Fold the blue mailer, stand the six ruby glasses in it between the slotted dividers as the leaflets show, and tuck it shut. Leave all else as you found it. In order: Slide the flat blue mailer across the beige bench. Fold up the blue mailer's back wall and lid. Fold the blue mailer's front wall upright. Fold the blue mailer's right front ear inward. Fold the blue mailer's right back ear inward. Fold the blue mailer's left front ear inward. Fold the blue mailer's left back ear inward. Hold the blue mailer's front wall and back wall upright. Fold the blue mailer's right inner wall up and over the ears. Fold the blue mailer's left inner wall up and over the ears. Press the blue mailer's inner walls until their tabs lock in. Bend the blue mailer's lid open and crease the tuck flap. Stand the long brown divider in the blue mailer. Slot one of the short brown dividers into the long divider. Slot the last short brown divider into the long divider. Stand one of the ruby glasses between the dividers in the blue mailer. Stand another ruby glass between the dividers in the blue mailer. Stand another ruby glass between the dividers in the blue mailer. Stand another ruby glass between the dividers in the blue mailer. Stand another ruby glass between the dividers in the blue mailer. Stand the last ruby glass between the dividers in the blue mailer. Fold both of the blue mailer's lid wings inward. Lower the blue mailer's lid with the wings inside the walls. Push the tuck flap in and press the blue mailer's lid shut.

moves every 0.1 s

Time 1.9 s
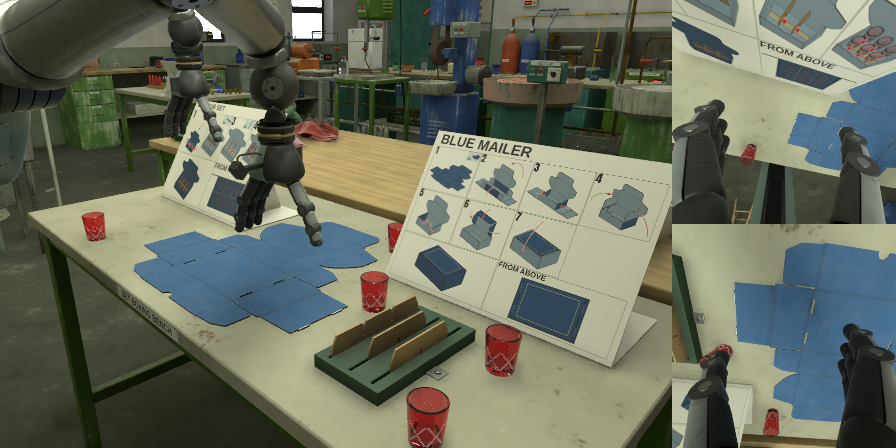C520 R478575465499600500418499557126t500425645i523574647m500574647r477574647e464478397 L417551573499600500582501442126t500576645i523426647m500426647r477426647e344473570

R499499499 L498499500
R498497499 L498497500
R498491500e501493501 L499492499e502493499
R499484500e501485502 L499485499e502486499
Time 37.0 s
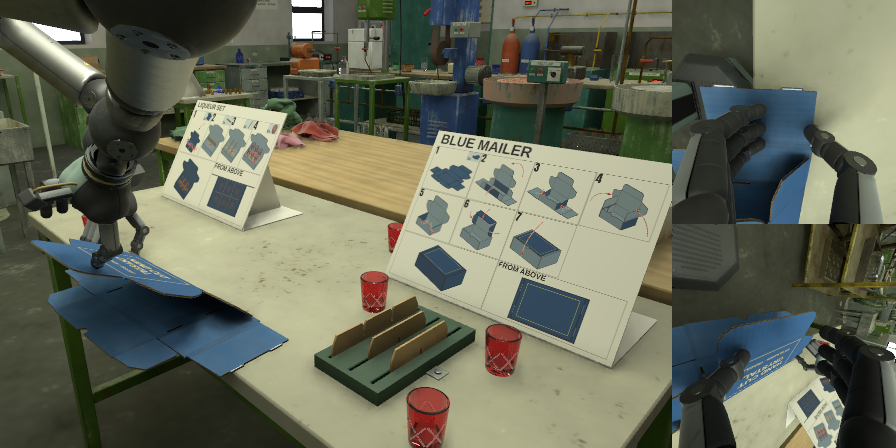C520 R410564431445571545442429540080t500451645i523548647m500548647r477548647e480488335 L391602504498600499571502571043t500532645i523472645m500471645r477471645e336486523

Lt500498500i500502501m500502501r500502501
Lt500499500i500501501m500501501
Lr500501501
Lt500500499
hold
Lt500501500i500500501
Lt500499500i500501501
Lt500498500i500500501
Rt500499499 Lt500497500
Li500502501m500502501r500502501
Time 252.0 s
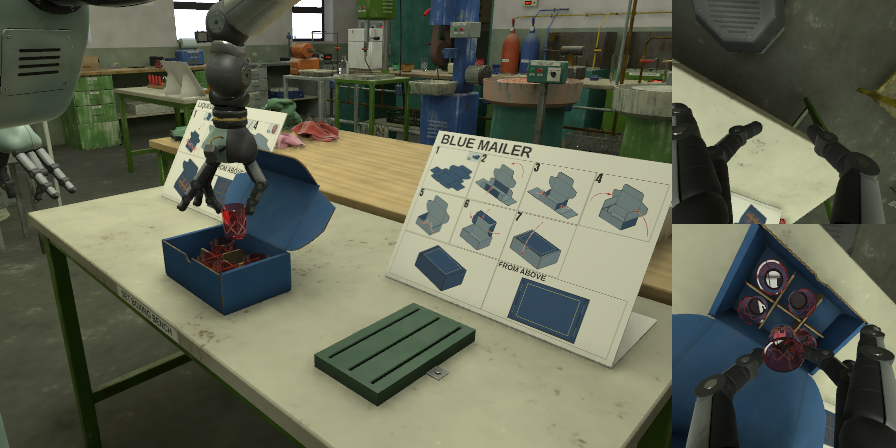C520 R455572486497600500401496512040t500470645i523589640m500528646r477578645e513459458 L344571514500600500405500532051t500536644i523399631m500467646r477401632e277471502

hold
R502507499e502511500
R504516499e505522499
R504526499
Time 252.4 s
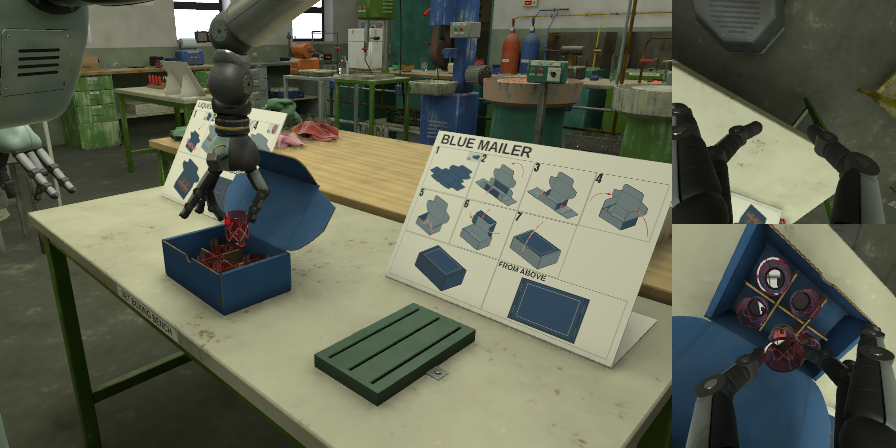C520 R455577486496600500401496512040t500470645i523589640m500528646r477578645e514464457 L344571514500600500405500532051t500536644i523399631m500467646r477401632e277471502

R502533499
R500535499
R500530499
R500521499
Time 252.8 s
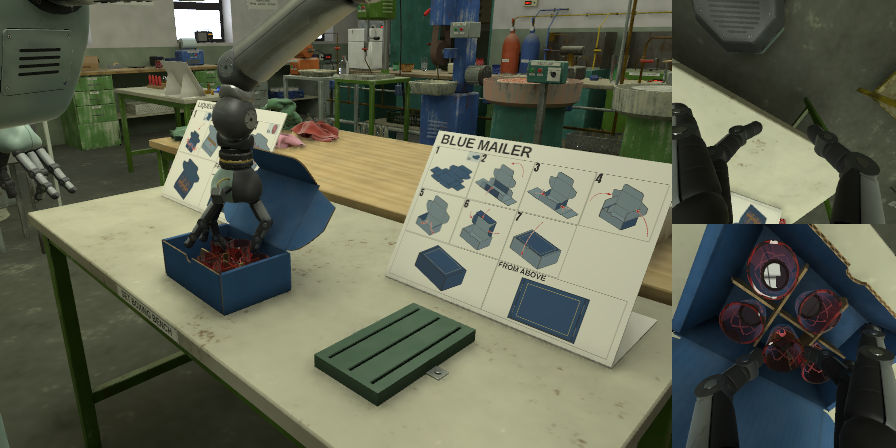C520 R456591486497600500401497512040t500470645i523589640m500528646r477578645e513474460 L344571514500600500405500532051t500536644i523399631m500467646r477401632e277471502

R500511499e500512500
R500505498
hold
hold
Rt500508498m500489497 Lt500502500m500497500
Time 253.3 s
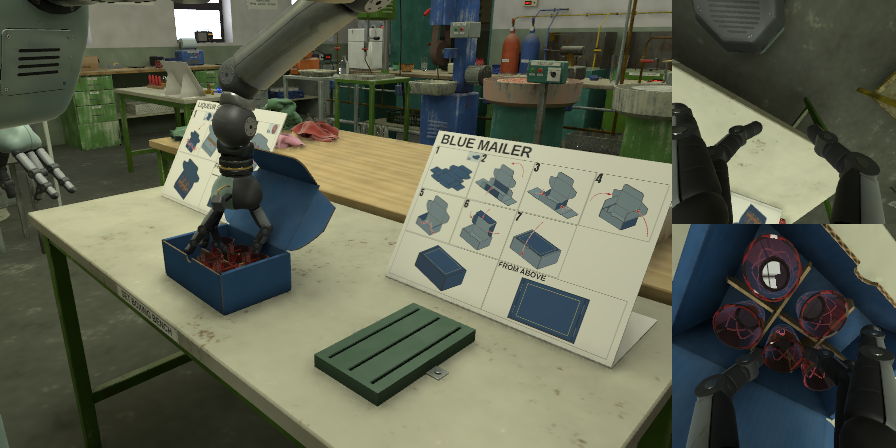C520 R456593486496600501401496512040t500470645i523589640m500528646r477578645e513477460 L344571514500600500405500532051t500536644i523399631m500467646r477401632e277471502

Rt500503499m500496499 Lt500504500m500495500
Rt500499500m500501500
hold
Rt500499500
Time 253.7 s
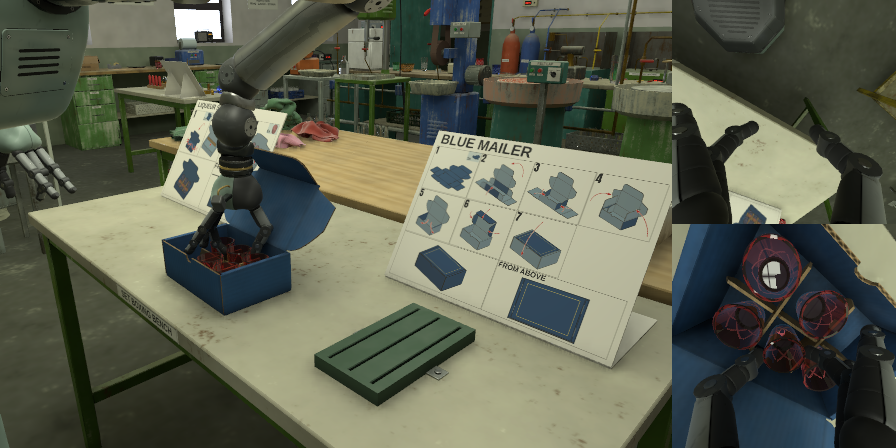C520 R456593486497600501401496512043t500469645i523589640m500530646r477578645e513477460 L344571514500600500405500532058t500539644i523399631m500463646r477401632e277471502

Rt500498500m500501500
Rt500496500m500503500
Rt500494500m500504500
Rt500494500
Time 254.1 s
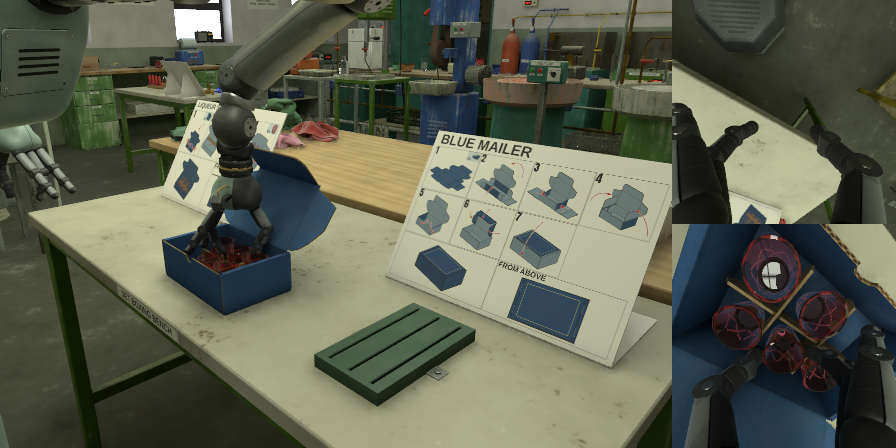C520 R456593486497600500401497512048t500467645i523589640m500532646r477578645e513477460 L344571514500600500405500532059t500539644i523399631m500462646r477401632e277471502

Rt500494500m500501500
R501498500 L499498501500502500500
R501491500 L490495510501509499500
R500481499 L479492521501519498500
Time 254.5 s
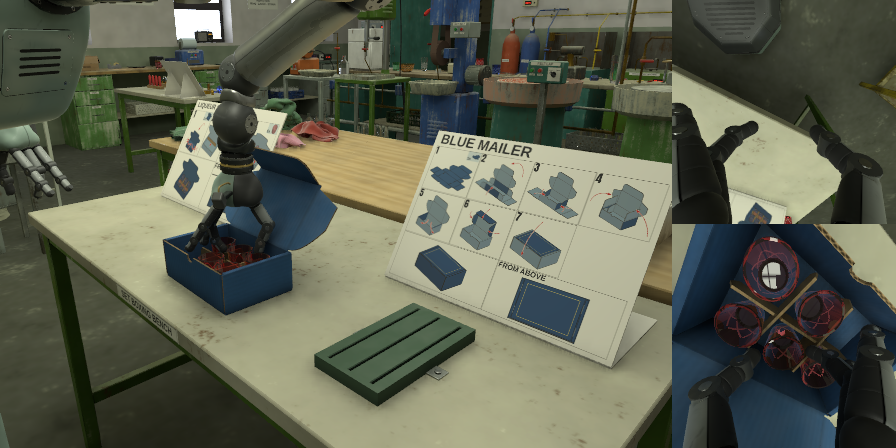C520 R456591486497600501401496512053t500463645i523589640m500533646r477578645e514476460 L341570517501600501409501541059t500539644i523399631m500462646r477401632e275471500

R499470498 L468489532501528497500
R498463498t500501500i500506496r500511494 L461487540501534496500
R492458499500501500500t500502500i500507495m500501500r500517491 L459486542502536496500
R486458499500503500500t500503500e493473504 L460486543502537496500
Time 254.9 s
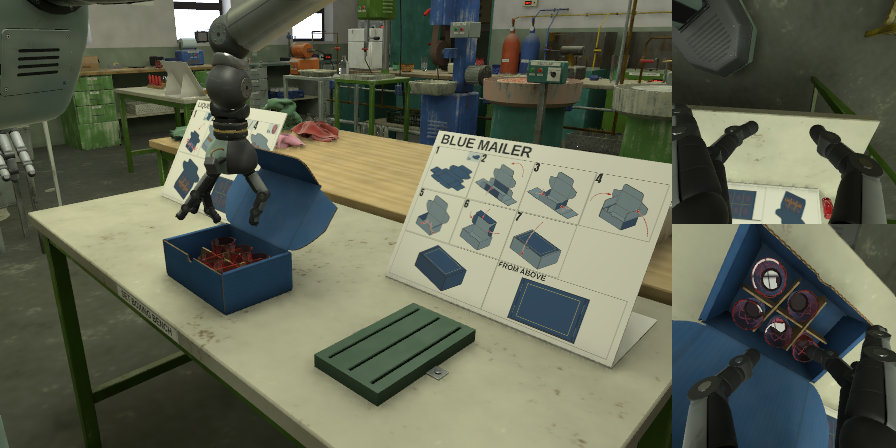C520 R453574486496600501401496513053t500463645i523594637m500533646r477590639e515468457 L324564534508600500440505580059t500539644i523399631m500462646r477401632e266471490

R484464499500504500500i500506495r500513491 L460485544502538497500e499492498
R486473498499503500500i500505496r500509493 L460485543502538497500
R492486498r500507494 L460485542502537497500
R498495499i500504497r500505496 L461486541502536497500
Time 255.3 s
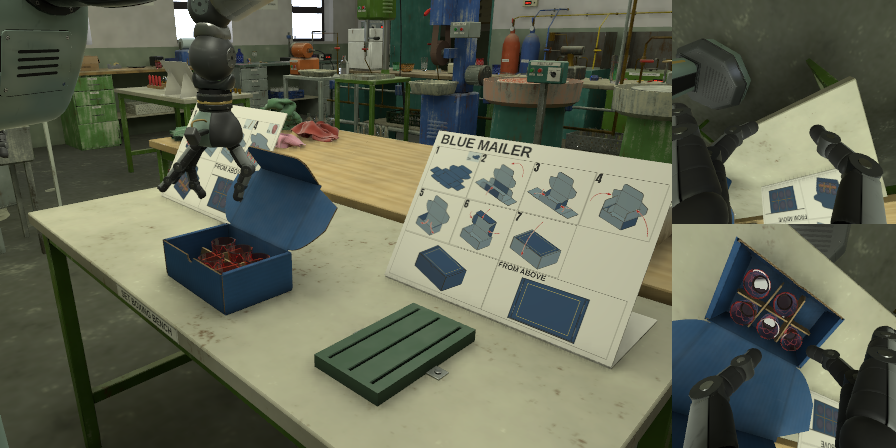C520 R448565486497600501401497517052t500464645i523598633m500534646r477601631e512460459 L307558554513599495492506600059t500539644i523399631m500462646r477401632e267468491

R501500498500500500500i500504496 L467488535502531497500
Ri500504496 L475490527502525498500
L486493515502514500500
Ri500502498 L496496504501505501500
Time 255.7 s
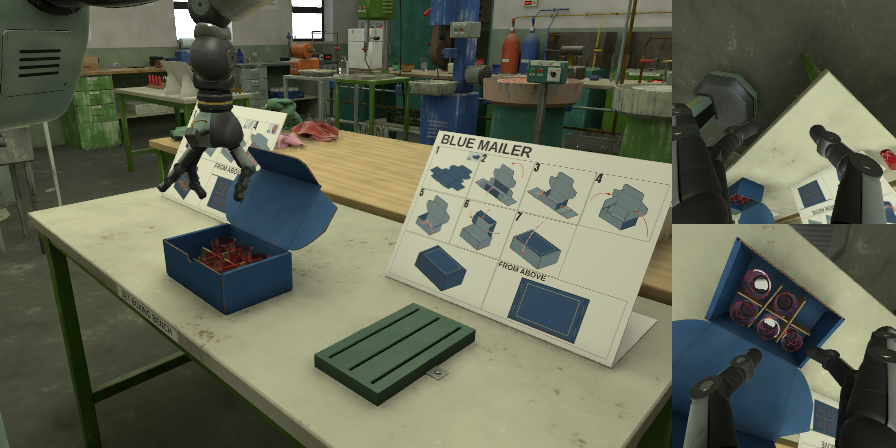C520 R449565486497600501401497517051t500464645i523598633m500534646r477603629e512460459 L298555564515599493522504598059t500539644i523399631m500462646r477401632e273465498

hold
L501499498
Ri500505495
hold
L502499498
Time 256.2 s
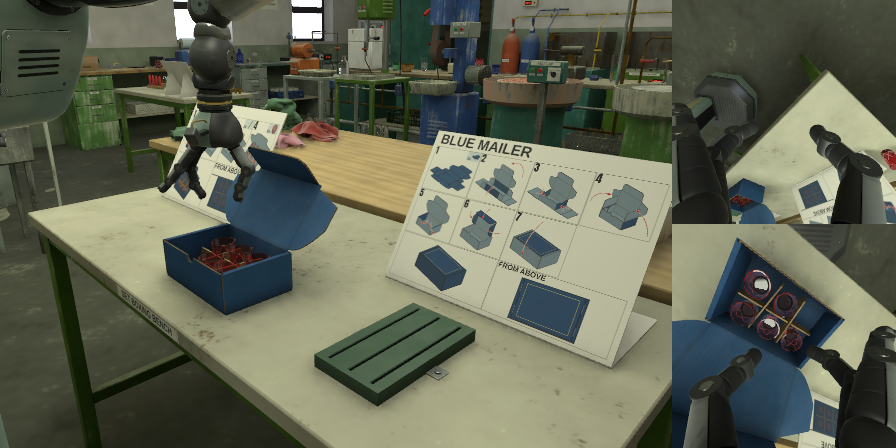C520 R449565485497600501401497517051t500464645i523598634m500534646r477603629e512460459 L298555564514599493522504597059t500539644i523399631m500462646r477401632e273465498

L502500498
hold
L501499498
hold
hold
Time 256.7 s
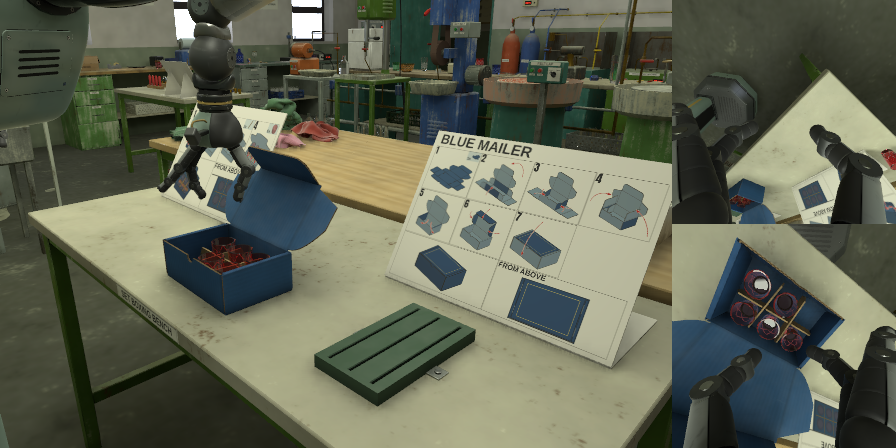C520 R449565485497600501401497517051t500464645i523598633m500534646r477603629e512460459 L298555563514599493522504597059t500539644i523399631m500462646r477401632e273465498

B500502498
B501508491
R500499499 B503517481
B505526470
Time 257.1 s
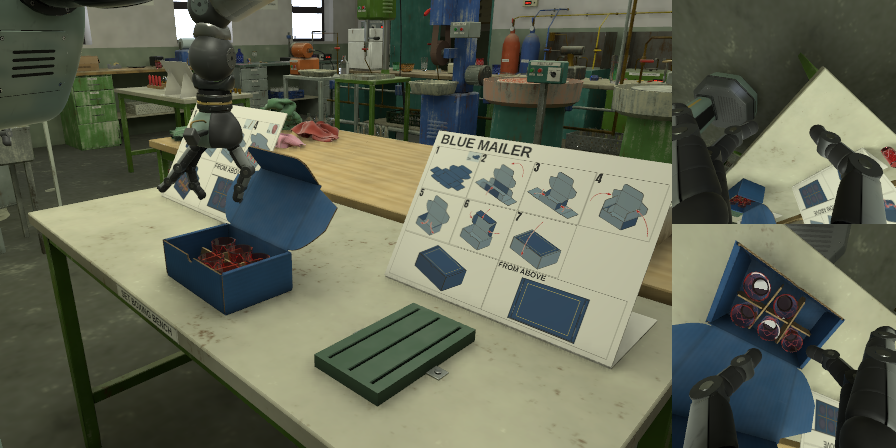C520 R448565485496600501402496520051t500464645i523598633m500534646r477603629e511460457 L300555567514599493525503597059t500539644i523399631m500462646r477401632e273465503

B506535461
B508542452
B509549444
B511554438
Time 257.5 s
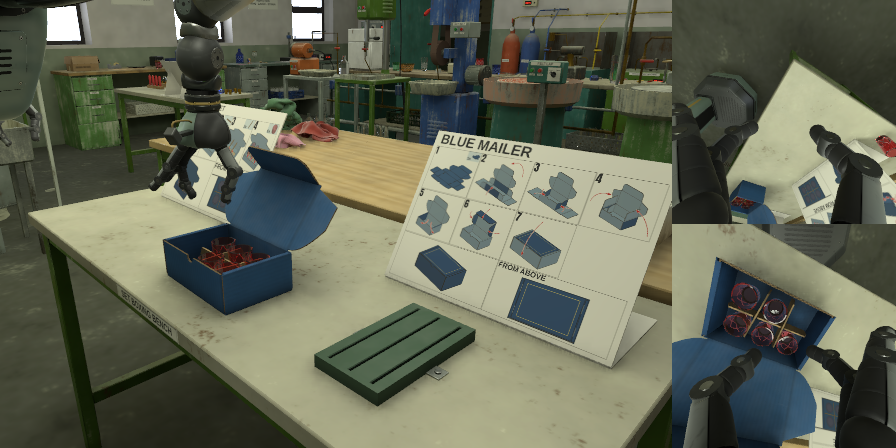C520 R443565484497600501406496533051t500465645i523598633m500534646r477603629e501460447 L308555586513599491538503592059t500539644i523399631m500462646r477401632e272465526

B512559432
B513560430
B513562428
B513563427
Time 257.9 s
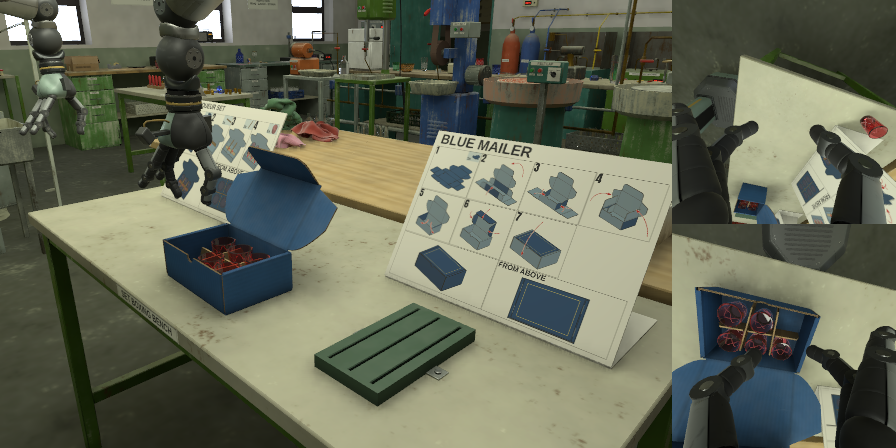C520 R435565484497600502415497552051t500465645i523598633m500534646r477603629e485460435 L325556612511599488557504582059t500539644i523399631m500462646r477401632e278465561

B513563426
B513561429
B512559433
B511554438
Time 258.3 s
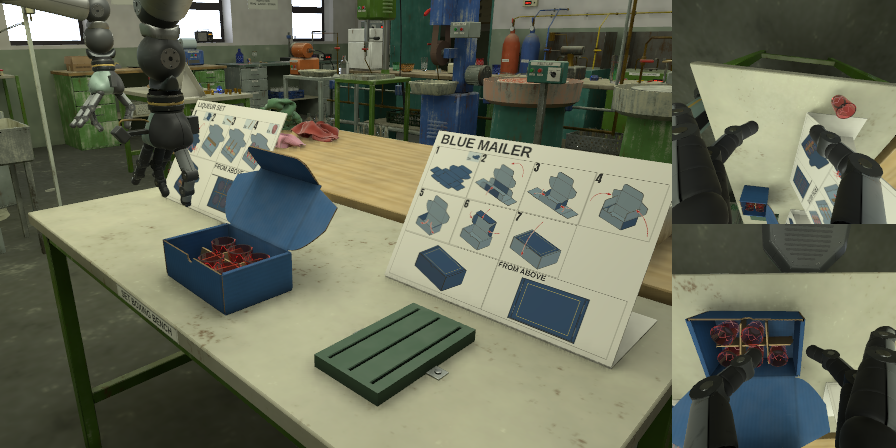C520 R428565485498600502428497569051t500465645i523598633m500534646r477603629e465460427 L347555634508599486573504568059t500539644i523399631m500462646r477401632e290465594

B510547445
B508540453
B506533461
B504526470
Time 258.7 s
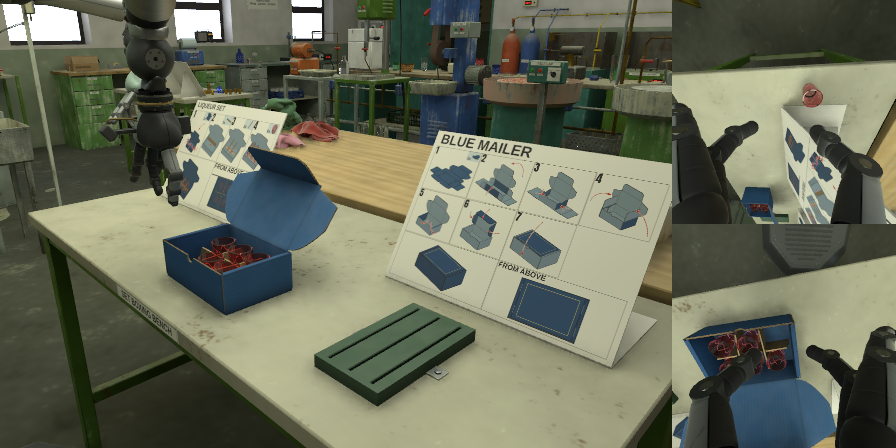C520 R423565486498600503439497579051t500465645i523598633m500534646r477603629e452460423 L366556646506599485582504556059t500539644i523399631m500462646r477401632e303465614

B502517481
B501508491
hold
hold
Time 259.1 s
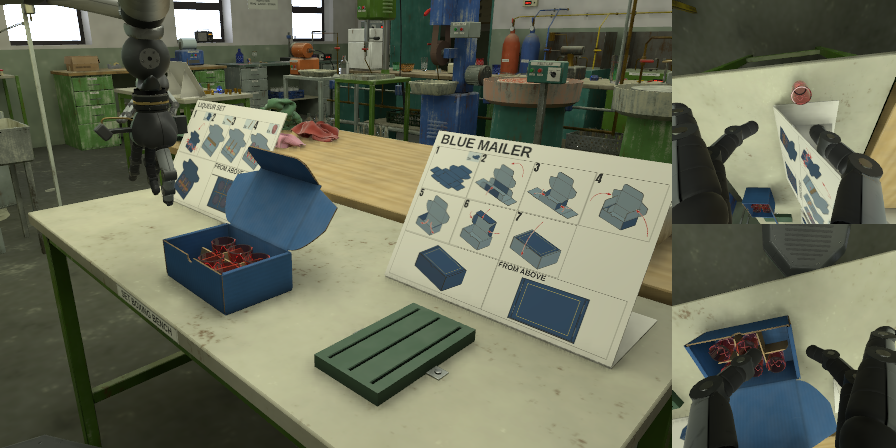C520 R422565487498600503442497581051t500465645i523598633m500534646r477603629e448460423 L370555648505599485584504554059t500539644i523399631m500462646r477401632e306465619

hold
hold
hold
R504502485500501500500 L505510501
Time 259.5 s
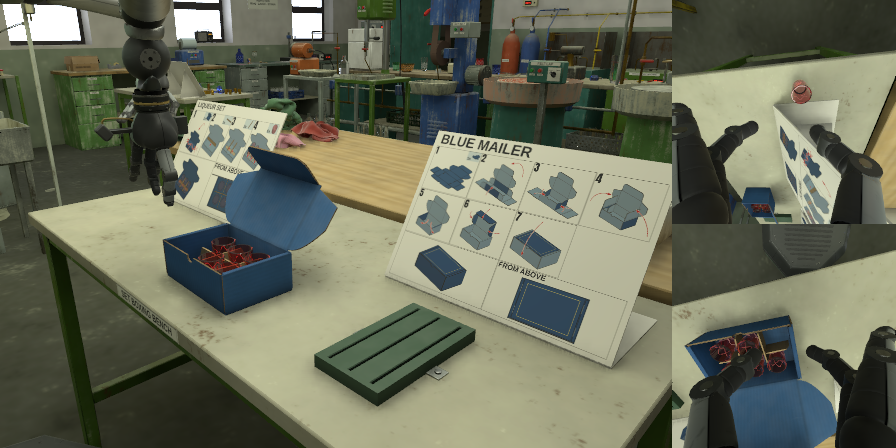C520 R422565487498600503442497581051t500465645i523598633m500534646r477603629e448460423 L370555648505599485584504554059t500539644i523399631m500462646r477401632e306465619

R510504467499503500500 L512521502499501499500
R515506451499505499500 L519531501499502499500
R518507443499506499500e486507442 L521536502500503499500
R519508439499506499500e479509437 L515537500
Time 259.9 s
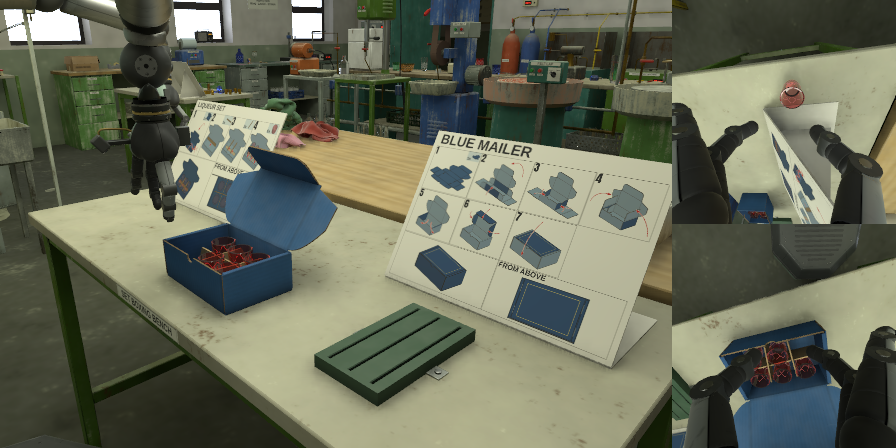C520 R428567468499600501447498585051t500465645i523598633m500534646r477603629e445463403 L378568650506598483586504551059t500539644i523399631m500462646r477401632e318471619

R518508442499505499500e475511440 L508533499
R514506451499504499500e476510453 L503525498
R510505463499504499500 L501516498
R505503479 L500509499500500500500
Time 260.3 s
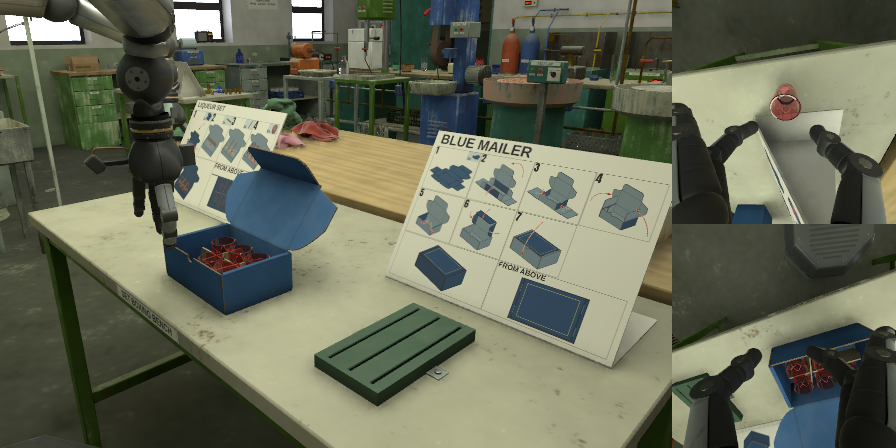C520 R435570447500600501453499588051t500465645i523598633m500534646r477603629e434467380 L380580649506598483586503551059t500539644i523399631m500462646r477401632e323476618

R501501493
hold
hold
hold
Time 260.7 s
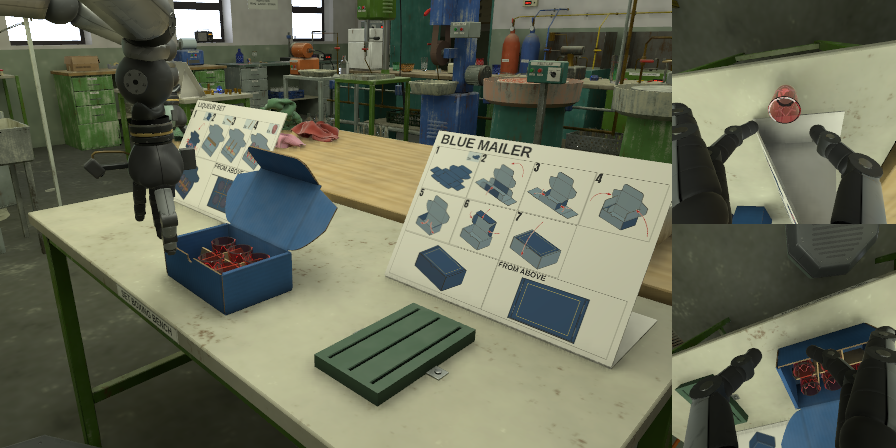C520 R436571446500600500454500589051t500465645i523598633m500534646r477603629e433468378 L380581649506598483586504551059t500539644i523399631m500462646r477401632e324477618

R499499499
hold
R500499498 L499498499
L499498499
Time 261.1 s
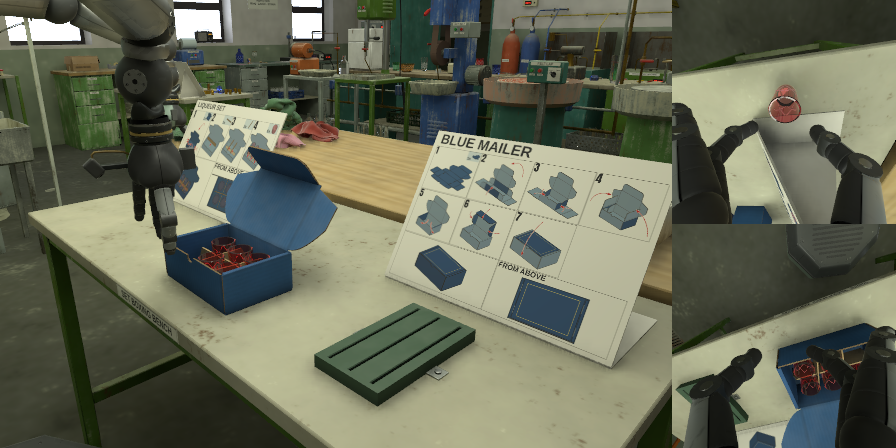C520 R436571445500600500454500589051t500465645i523598633m500534646r477603629e433468378 L380581649506598483586504551059t500539644i523399631m500462646r477401632e323477618

hold
hold
L499506500
L499513500
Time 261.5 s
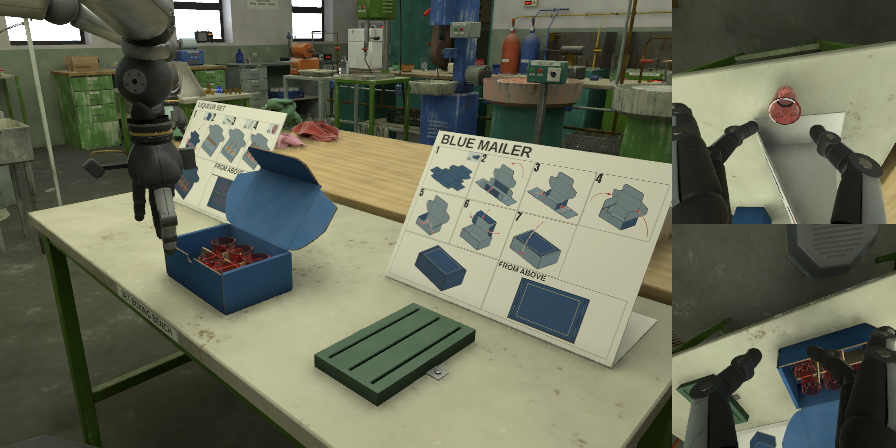C520 R436571445500600500454500589051t500465645i523598633m500534646r477603629e433468378 L380583649506598483586504551059t500539644i523399631m500462646r477401632e324477618

L498518500
L499520500
L499518499
L499512499
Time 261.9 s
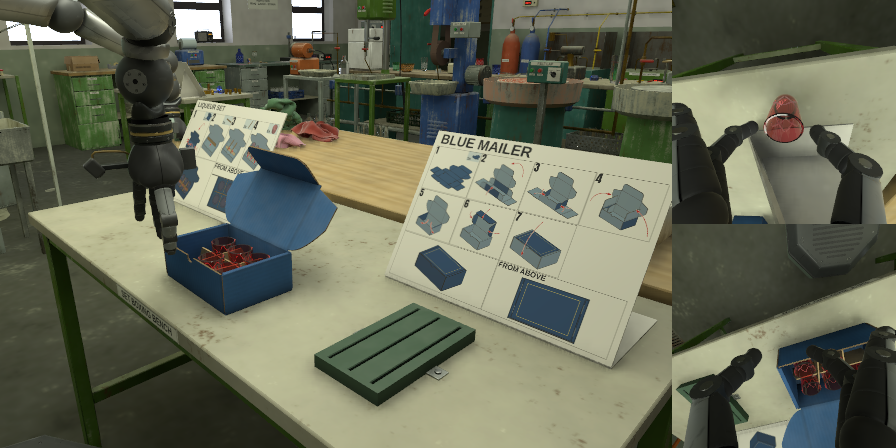C520 R436571445500600500454500589051t500465645i523598633m500534646r477603629e433468378 L380591650506598483586504551059t500539644i523399631m500462646r477401632e327482617

L499505499
hold
hold
hold
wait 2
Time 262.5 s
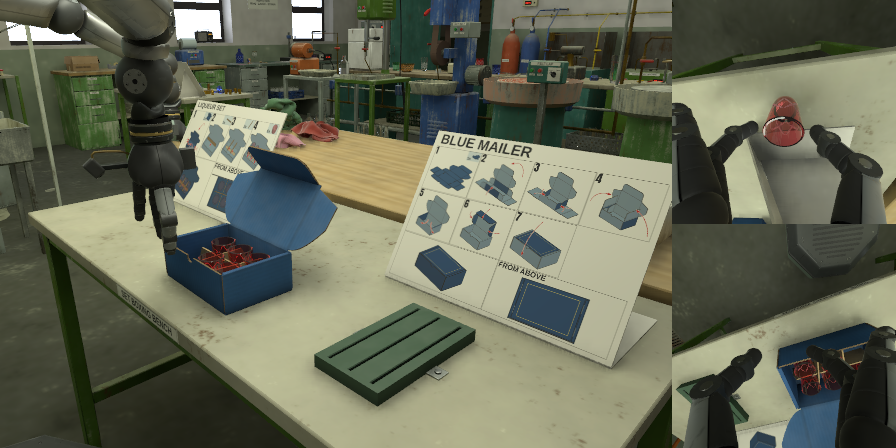C520 R436571445500600500454500589051t500465645i523598633m500534646r477603629e433468378 L380592650506598483586504551059t500539644i523399631m500462646r477401632e327483617

L500499500
hold
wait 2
Lt500497500i500498498m500503500r500496497
Lt500495500m500505500
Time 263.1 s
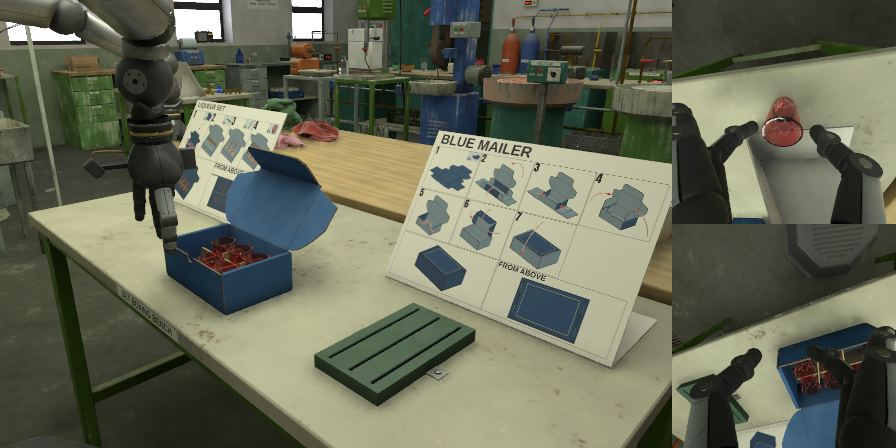C520 R436571445500600500454500589051t500465645i523598633m500534646r477603629e433468378 L380592650506598483586504551059t500539644i523399631m500463646r477401632e327483617

hold
Lt500495500m500505500
Lt500496500m500505500
Lt500496500
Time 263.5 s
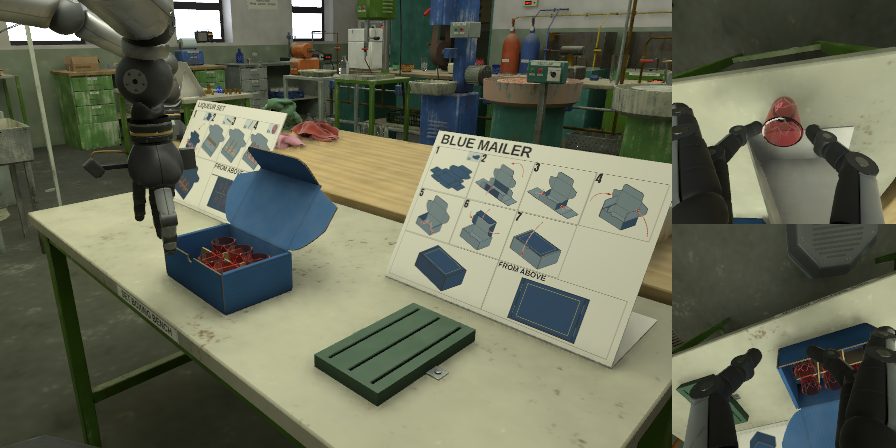C520 R436571445500600500454500589051t500465645i523598633m500534646r477603629e433468378 L380592650506598483586504551048t500534645i523400631m500468646r477398629e327483617

Lt500496500m500504500
Lt500496500m500504500
Lt500499500m500501500
Lt500497500i500499499m500507499r500502502
Lt500493498i500502502m500512497r500505505
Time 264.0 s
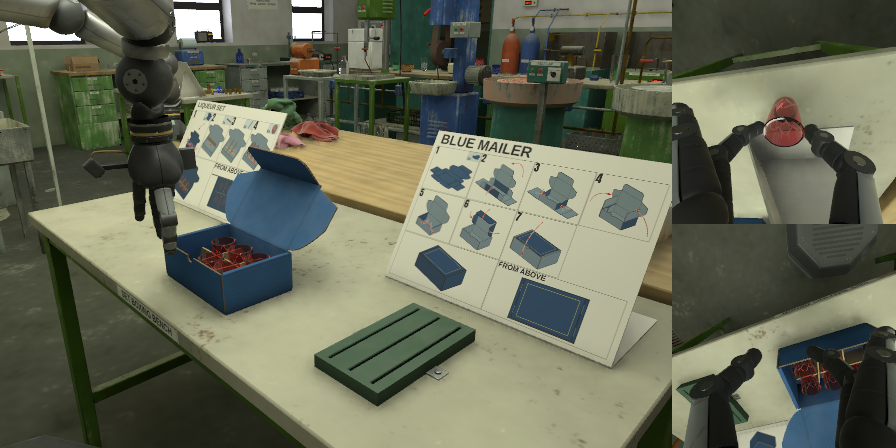C520 R436571445500600500454500589051t500465645i523598633m500534646r477603629e433468378 L380592650506598483586504551043t500532645i523400632m500471646r477398630e327483617

Lt500491498i500505504m500515496r500506505
L499494499i500507505r500507505
L498484500t500490498i500507505m500515496r500506505
L491470498500496500500i500507505r500507505
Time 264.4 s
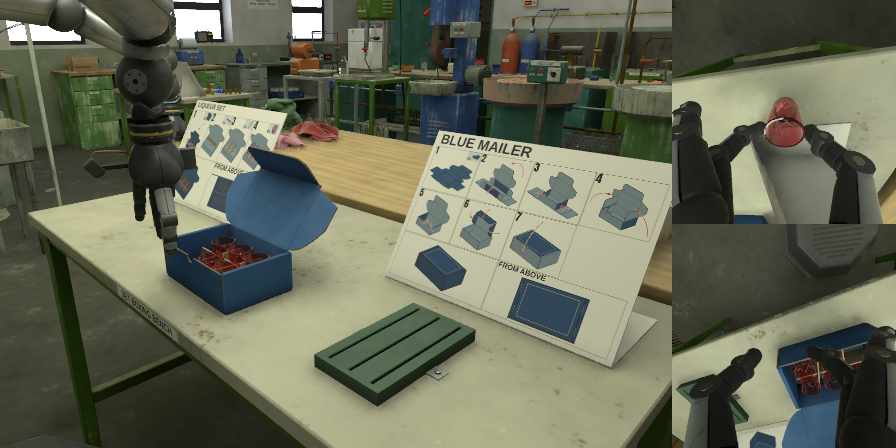C520 R436571445500600500454500589051t500465645i523598633m500534646r477603629e433468378 L380588650506598483586504551041t500531645i523408637m500472646r477405636e326482617

L480458492500489500500i500507504r500507504
L472455482500483500500i500507504r500506504
L470459470499477499500i500505503r500507504
L475466457499473499500i500506503r500507504
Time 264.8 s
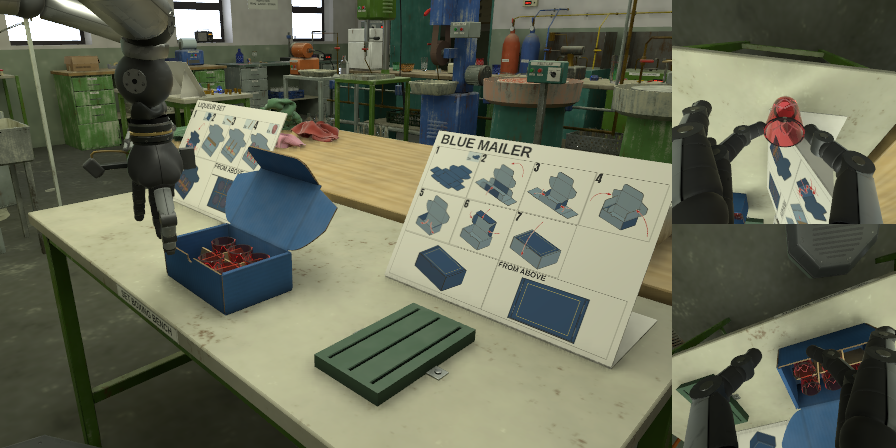C520 R435570445500600500454500589051t500465645i523598633m500534646r477603629e433468378 L368570641511598486568503574041t500531645i523415642m500472646r477414641e302473620

L484476446499471500500
L497484440499471501500
L509491439499471500500i500504502r500504502
L516495439499470500500e504498500
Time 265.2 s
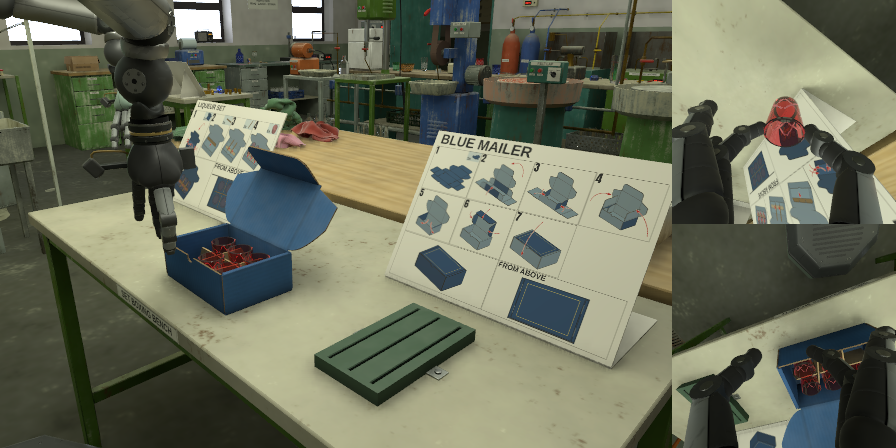C520 R436571445500600500454500589051t500465645i523598633m500534646r477603629e433468378 L368564616516598492530503595041t500531645i523420644m500472646r477419644e286474618

L520498440499470500500e518495504
L522498440499471500500
L523499440498471500500
L523499441498471500500
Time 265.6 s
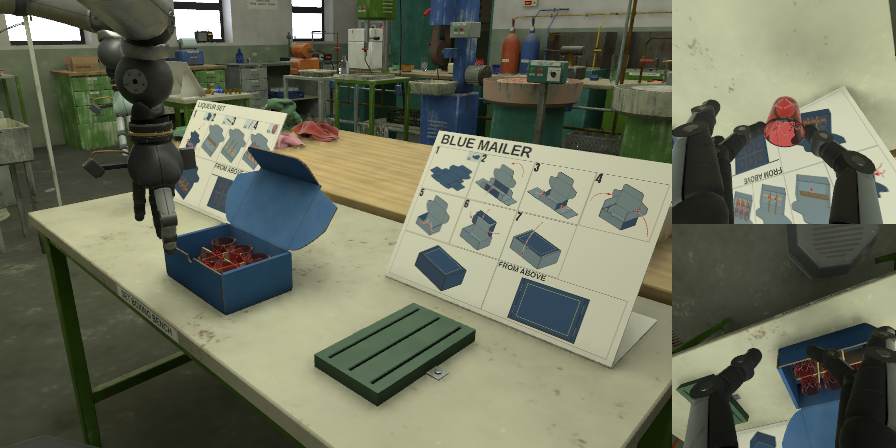C520 R436571445500600500454500589051t500465645i523598633m500534646r477603629e433468378 L377564594518598498492503600041t500531645i523422645m500472646r477421645e298472619

L523499440499470500500e565495499
L524499442500470500500e575494492
L525499442499471500500e582489482
L526499443499471500500e584485471
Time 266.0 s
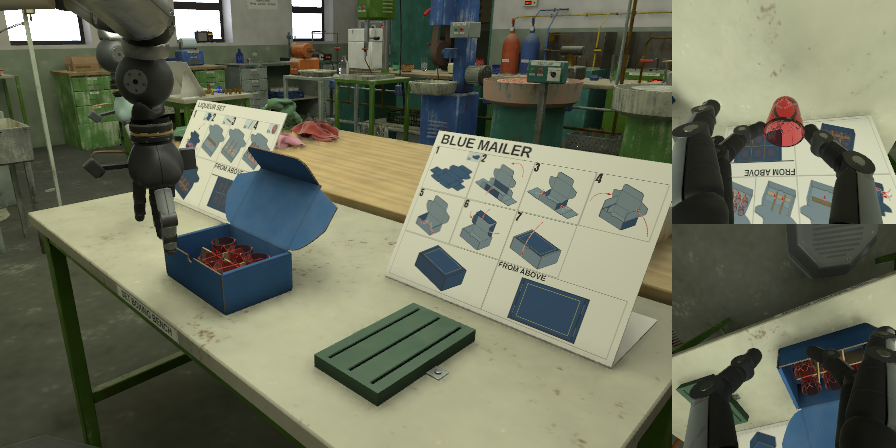C520 R436570445500600500454500589051t500465645i523598633m500534646r477603629e433469378 L389564565516598507445503584041t500531645i523422645m500472646r477421645e331469616

L527499443499470500500e584478459
L526500443499470500500e580475446
L527499443499470500500e570479440
L523500448499473500500e554488444
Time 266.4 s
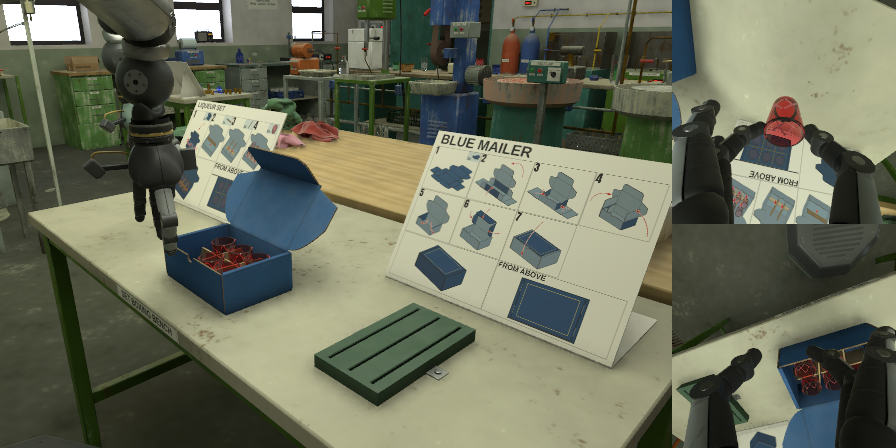C520 R436571445500600500454500589051t500465645i523598633m500534646r477603629e433468378 L402564541512598513414503552041t500531645i523422645m500472646r477421645e365460594

L519499458499478500500e538490452
L512499473499485499500
L504499490
hold
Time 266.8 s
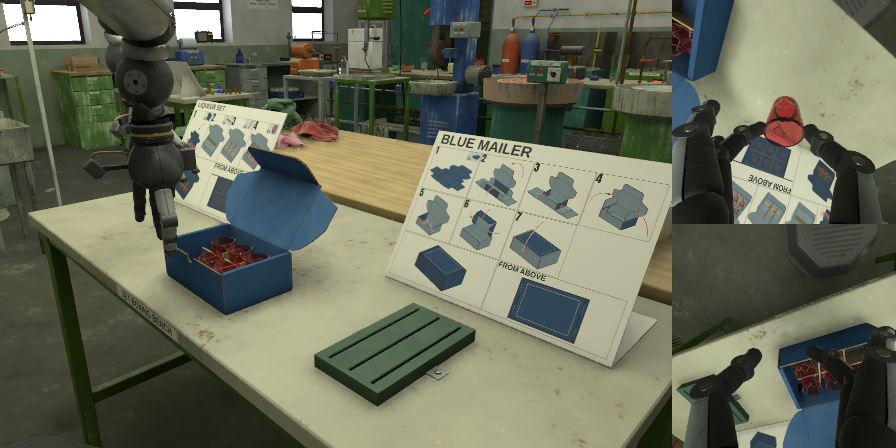C520 R436571445500600500454500589051t500465645i523598633m500534646r477603629e433468378 L406564531510598515407504535041t500531645i523422645m500472646r477421645e376458580

L498499501500500500500
hold
hold
Lt500490498i500494497m500514497r500494497
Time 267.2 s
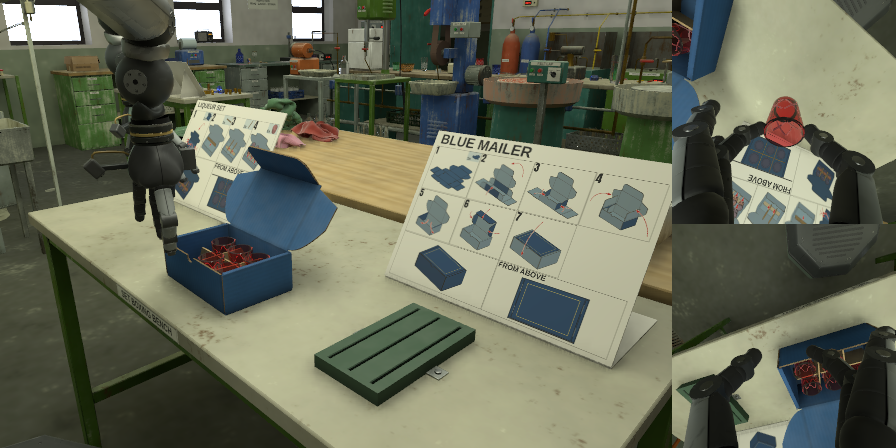C520 R436571445500600500454500589051t500465645i523598633m500534646r477603629e433468378 L406564531509598515406504535041t500531645i523422645m500472646r477421645e376458580

hold
Li500494497r500494497
Li500494497r500494496
Li500494496r500494496
